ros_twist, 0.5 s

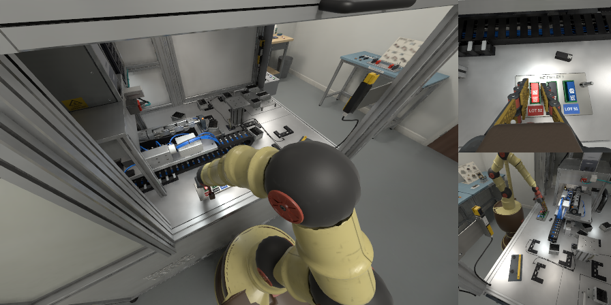R 486 90 60, 45 -1 -89, 0 -100 1, 27. Base. Camera 45 158 795, 59 -29 -75, -44 -90 0

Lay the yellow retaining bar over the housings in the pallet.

twist: {linear: {x: -0.006, y: -0.147, z: 0.097}, angular: {x: 0.03, y: -0.02, z: -0.24}}
gripper: {position: 0.068}
cmd_vel: {linear: {x: 0.000, y: 0.000}, angular: {z: 0.000}}
